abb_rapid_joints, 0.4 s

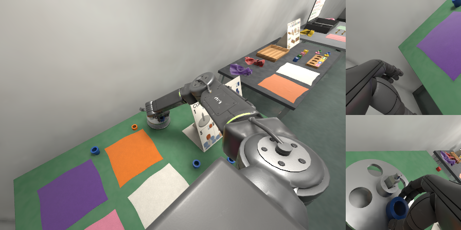R joints 76 37 -119 70 -129 65 -55, 579 -350 928, 3 1 -100, 39 -92 0, 36, tips 13 14 104, 20 63 105, 5 62 106, -9 36 47, -18 35 43. L joints 44 98 -87 118 27 -22 65, 369 433 1000, 0 0 -100, -100 0 0, 81, tips 13 10 103, 18 -89 104, 3 -90 105, -11 -90 102, -24 -88 86. Torso joints 901. Base. Head -40 48. Camera 114 -50 1569, 51 -43 -74, -64 -77 0
T_ROB_R: MoveAbsJ [76.3,37.4,-118.9,70.2,-129.1,65.2,-55.0], vmax, fine, tool0;
T_ROB_R: g_MoveTo 35.8;
T_ROB_R: Set_thumb [13.3,14.0,104.5];
T_ROB_R: Set_index [19.9,63.3,105.2];
T_ROB_R: Set_middle [5.0,61.7,105.9];
T_ROB_R: Set_ring [-8.9,36.1,46.7];
T_ROB_R: Set_little [-18.2,34.7,42.9];
T_ROB_L: MoveAbsJ [43.9,97.7,-86.8,117.9,27.4,-22.3,64.9], vmax, fine, tool0;
T_ROB_L: g_MoveTo 80.6;
T_ROB_L: Set_thumb [12.6,10.3,103.3];
T_ROB_L: Set_index [17.7,-89.0,104.3];
T_ROB_L: Set_middle [3.4,-89.5,105.2];
T_ROB_L: Set_ring [-10.6,-90.1,102.1];
T_ROB_L: Set_little [-23.7,-87.9,85.7];
Set_torso [900.8];
Set_base [0.0,0.0,0.0];
Set_head [-39.9,48.1];

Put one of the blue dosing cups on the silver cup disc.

T_ROB_R: g_MoveTo 52.3;
T_ROB_R: Set_thumb [13.2,6.5,104.5];
T_ROB_R: Set_index [19.9,71.5,105.2];
T_ROB_R: Set_middle [5.0,71.7,104.9];
T_ROB_R: Set_ring [-8.8,34.5,49.8];
T_ROB_R: Set_little [-17.8,33.2,46.0];
Set_base [0.0,-0.2,0.0];
